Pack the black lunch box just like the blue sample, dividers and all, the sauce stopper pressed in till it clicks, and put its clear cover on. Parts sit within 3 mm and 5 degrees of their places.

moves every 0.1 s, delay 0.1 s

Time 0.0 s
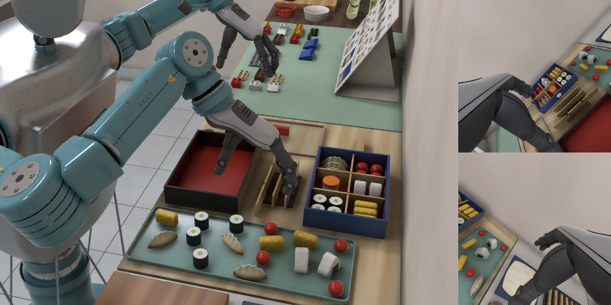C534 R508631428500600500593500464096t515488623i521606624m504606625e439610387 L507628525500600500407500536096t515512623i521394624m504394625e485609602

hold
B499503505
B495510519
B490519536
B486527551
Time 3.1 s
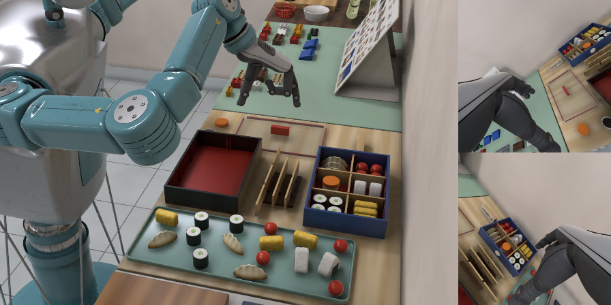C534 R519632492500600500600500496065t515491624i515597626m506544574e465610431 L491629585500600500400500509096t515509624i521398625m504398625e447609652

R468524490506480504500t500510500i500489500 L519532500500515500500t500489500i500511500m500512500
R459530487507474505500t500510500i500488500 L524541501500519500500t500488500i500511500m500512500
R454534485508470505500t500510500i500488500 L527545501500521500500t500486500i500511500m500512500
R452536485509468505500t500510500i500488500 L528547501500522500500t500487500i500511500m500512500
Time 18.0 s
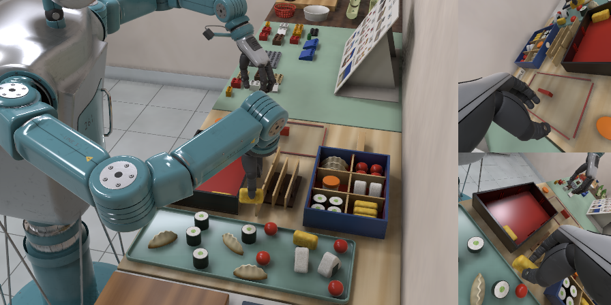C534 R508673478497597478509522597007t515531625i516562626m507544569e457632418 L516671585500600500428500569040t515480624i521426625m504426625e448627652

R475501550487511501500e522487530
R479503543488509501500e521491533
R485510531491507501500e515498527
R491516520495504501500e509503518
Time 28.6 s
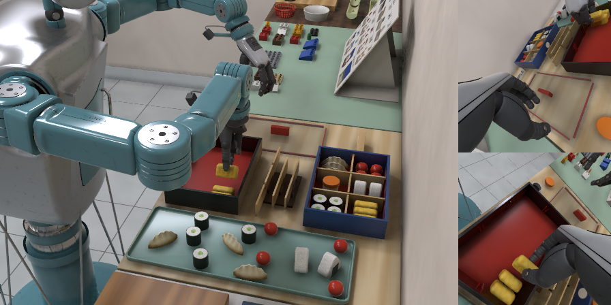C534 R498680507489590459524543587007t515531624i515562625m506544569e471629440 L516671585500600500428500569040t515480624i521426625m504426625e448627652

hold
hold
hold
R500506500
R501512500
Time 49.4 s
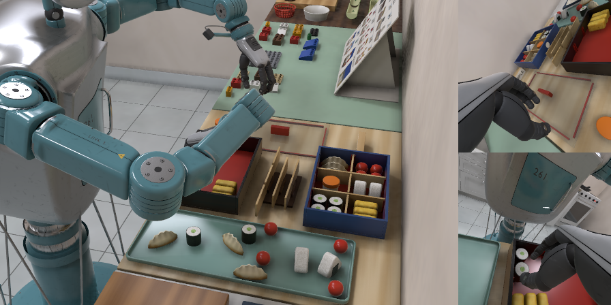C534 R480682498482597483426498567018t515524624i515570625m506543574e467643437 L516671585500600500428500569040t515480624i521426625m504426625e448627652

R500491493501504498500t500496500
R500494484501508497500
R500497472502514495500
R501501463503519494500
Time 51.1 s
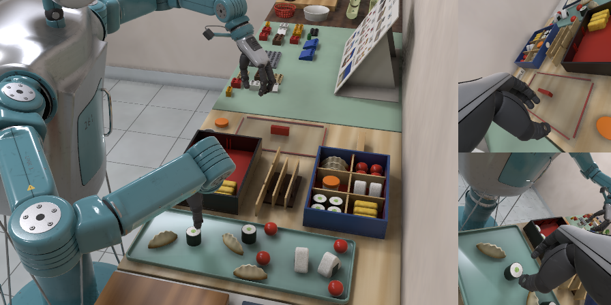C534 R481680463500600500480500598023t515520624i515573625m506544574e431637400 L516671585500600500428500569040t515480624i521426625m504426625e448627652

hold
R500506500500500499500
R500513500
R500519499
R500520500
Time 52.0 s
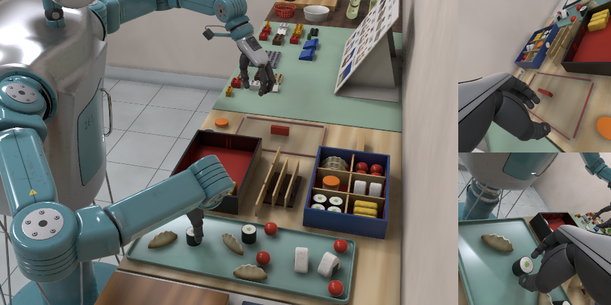C534 R481689463501600500480500598023t515520624i515573625m506544574e431640400 L516671585500600500428500569040t515480624i521426625m504426625e448627652

R500500500
Rt500506500i500495500
hold
Ri500495500
Rt500504500i500495500
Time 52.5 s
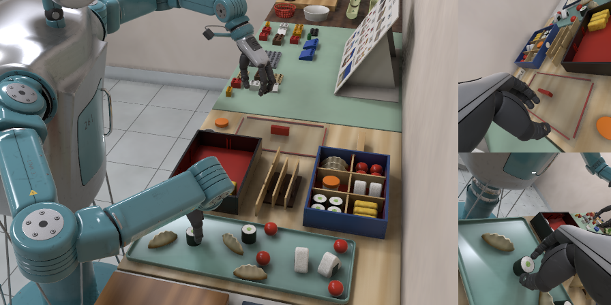C534 R481690463501600500480500598018t515524624i515570626m506544574e431640400 L516671585500600500428500569040t515480624i521426625m504426625e448627652

Rt500504500i500495500
Rt499500500i500498500
Rt500503499i500496499m500500498
Rm500500497
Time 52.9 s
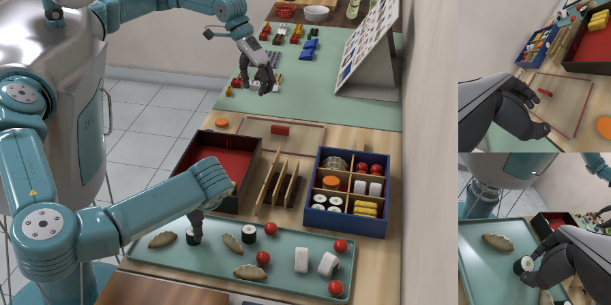C534 R481690463501600500480500598015t515526625i515567626m506544574e430640400 L516671585500600500428500569040t515480624i521426625m504426625e448627652

Rt501506499i501495499m500500497
Rm500500497
Ri500495499m500500497
hold
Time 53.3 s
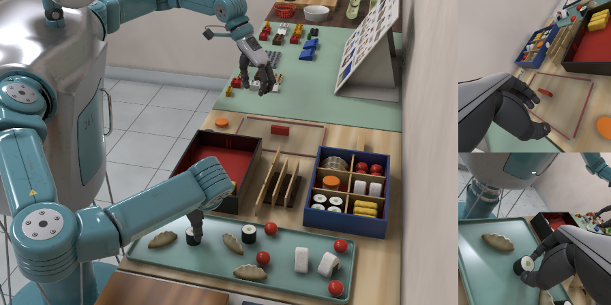C534 R481690463501600500480500598013t515527624i516566626m506544570e430640400 L516671585500600500428500569040t515480624i521426625m504426625e448627652

hold
R500494500
R500486501500499501500
R500474502
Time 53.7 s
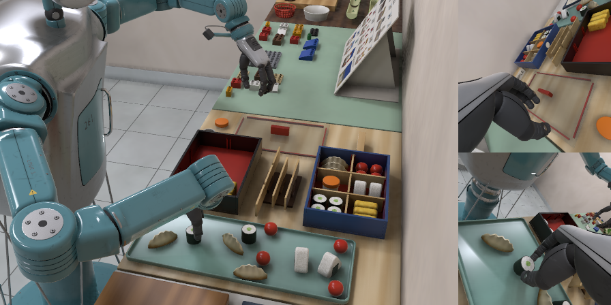C534 R481688463500600500480500598013t515527624i515566625m506544569e431640400 L516671585500600500428500569040t515480624i521426625m504426625e448627652

R499466506
R497469518
R495477531e516495507
R493489544e522499511
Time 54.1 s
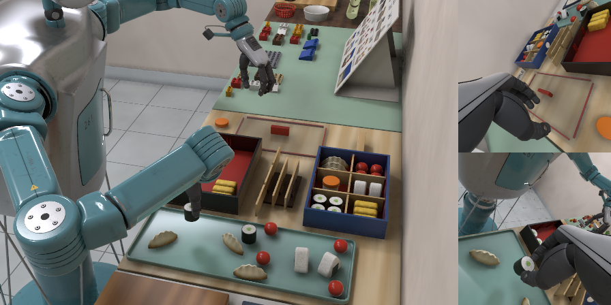C534 R480676468500600500479500598012t515527624i515565625m506544569e433637401 L516671585500600500428500569040t515480624i521426625m504426625e448627652

R491497553
R490500557501500500500
R490499556
R491501550
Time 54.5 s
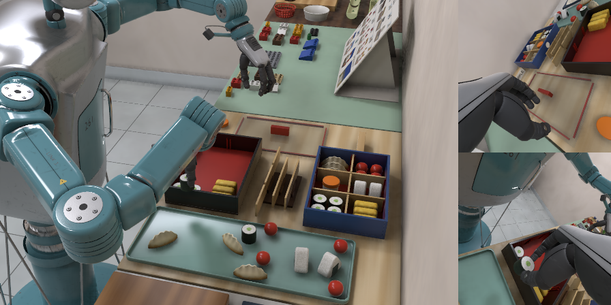C534 R476674491500600500479500598012t515527624i515565625m506544569e445638408 L516671585500600500428500569040t515480624i521426625m504426625e448627652

R493503543
R495510530
R497516518501500499500e506506510
R499516508
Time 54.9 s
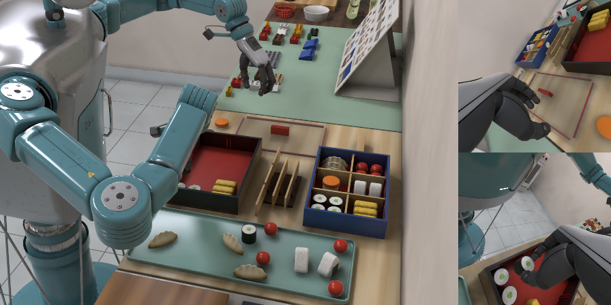C534 R474677507500600500479500598012t515527624i515565625m506544569e455642419 L516671585500600500428500569040t515480624i521426625m504426625e448627652

R499511502
R500506500
hold
Rt499504499i501496499m500500499
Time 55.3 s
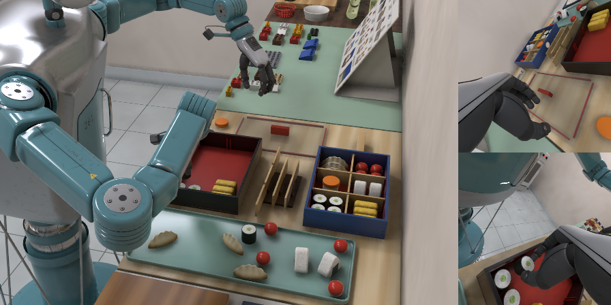C534 R474681508501600501479499598012t515527624i515565625m506544569e455643419 L516671585500600500428500569040t515480624i521426625m504426625e448627652

hold
hold
R500506499499500501500
R500512499499501502500
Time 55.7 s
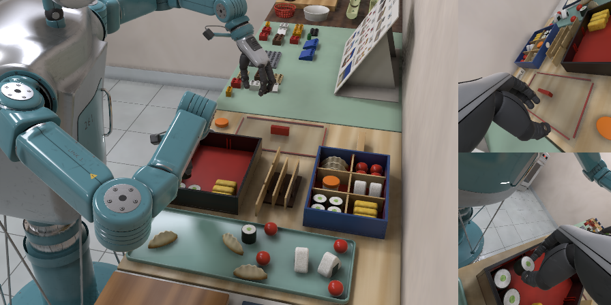C534 R474681508501600501479499598012t514528624i515565625m506544568e455644419 L516671585500600500428500569040t515480624i521426625m504426625e448627652

R500515500
R500515500500500501500
R500513500
R500509500t501503500i500497500
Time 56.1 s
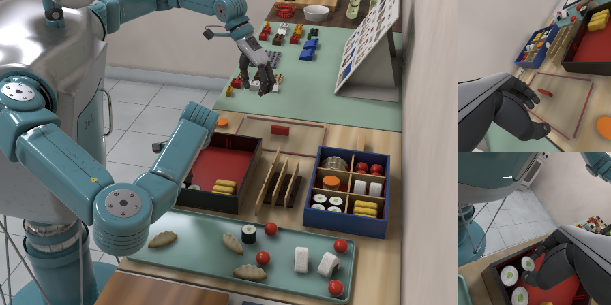C534 R474687508498600500480500598012t514528624i515565625m506544568e455646420 L516671585500600500428500569040t515480624i521426625m504426625e448627652

Rt500501500i500499500
Rt500499500i500501500
Rt500499500
Rt500498500i500502500
Rt500498500i500502500
hold
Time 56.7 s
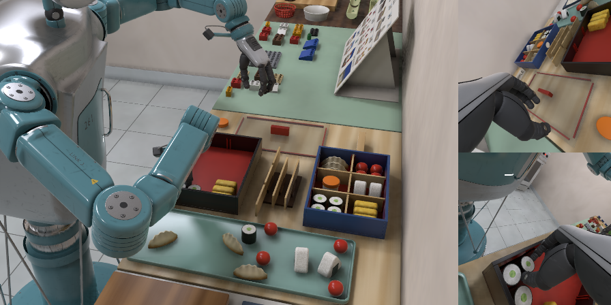C534 R473689508498600500480500598015t514525624i515568626m506544568e454647420 L516671585500600500428500569040t515480624i521426625m504426625e448627652

Ri500502500m500500501
Rm500500502
Rt501499500
Rm500500502
R500497500m500500502
R500492500m500500502
R500488500m500500502
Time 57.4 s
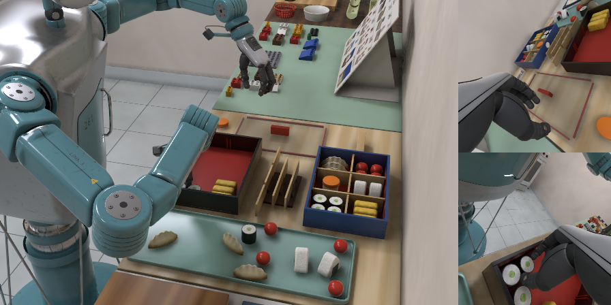C534 R473688508498600500480500598018t515524624i515570626m506543571e454647420 L516671585500600500428500569040t515480624i521426625m504426625e448627652

R500487500m500500502
R500489500m500500502
R500492500m500500502
hold
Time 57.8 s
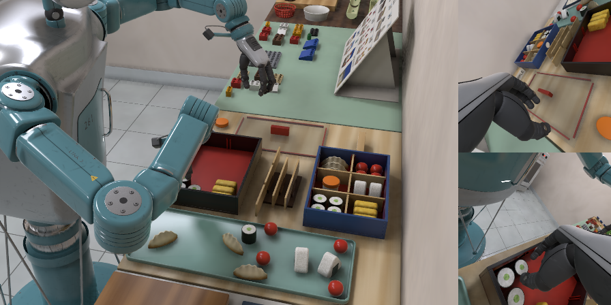C534 R474683508498600500480500598018t515524624i515570626m506543573e455645420 L516671585500600500428500569040t515480624i521426625m504426625e448627652

hold
hold
R500494500
R501489499t500498500i500502500
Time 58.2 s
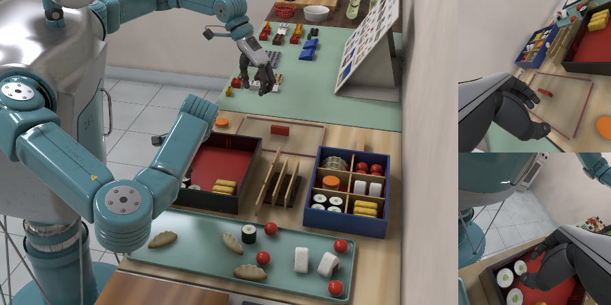C534 R473682508498600500480500598018t515524624i515570626m506543574e455645420 L516671585500600500428500569040t515480624i521426625m504426625e448627652

R506490493500501500500t500495500i500504500
R513494485500502500500
R521498474500504500500
R528500465500505499500
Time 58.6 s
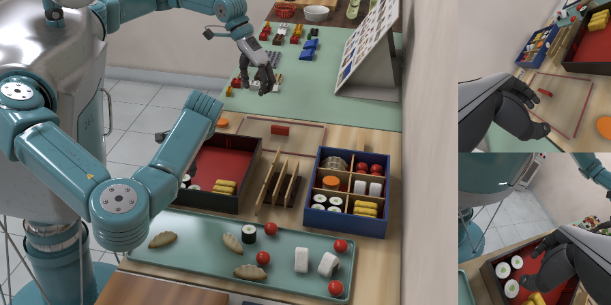C534 R477678503498600500482500598024t515520624i515573626m506543574e455643418 L516671585500600500428500569040t515480624i521426625m504426625e448627652

R532501459500505499500
R534502457500506499500e488493487
R535502456500506500500e491493490
R535501457499506500500e495495494
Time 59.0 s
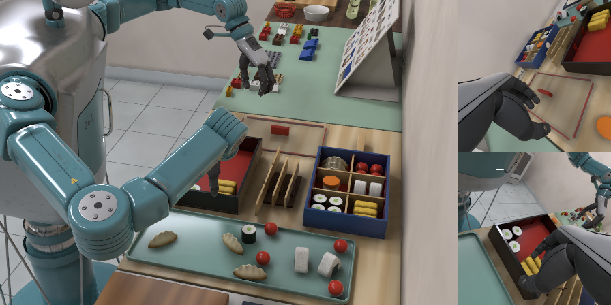C534 R491679486499600501490499600024t515519624i515574626m506543574e449641412 L516671585500600500428500569040t515480624i521426625m504426625e448627652

R532501461499506499500e498497497
R527501466499505499500e499497498
R522501472500504499500
R517501478500503500500
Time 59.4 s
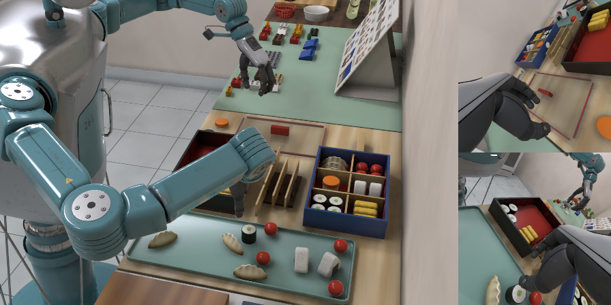C534 R504679469500600500498500600024t515519624i515574626m506543574e447639410 L516671585500600500428500569040t515480624i521426625m504426625e448627652

R512501486
R507500492499501499500
R503500497
R501500499
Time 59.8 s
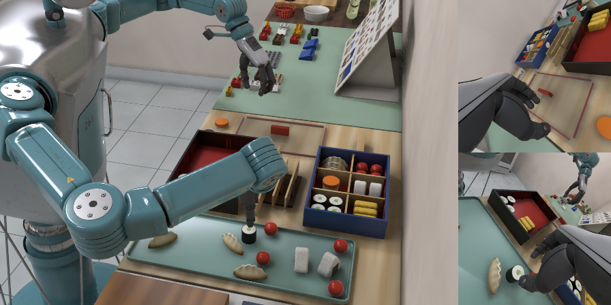C534 R508680464500600500500500600024t515519624i515574626m506543574e448639411 L516671585500600500428500569040t515480624i521426625m504426625e448627652

hold
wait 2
R500506500
R500513500500500501500
R500519499
